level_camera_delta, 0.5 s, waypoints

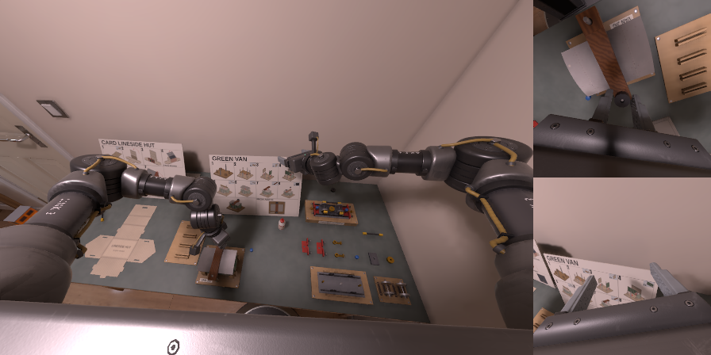R 100 476 513, -33 50 80, 92 0 38, 94. L -181 691 255, 0 100 -1, -77 0 64, 32. Base. Camera 806, 0 76 65, 100 0 0

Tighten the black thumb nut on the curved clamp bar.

R500500500 L500500500500609500468 B500500500
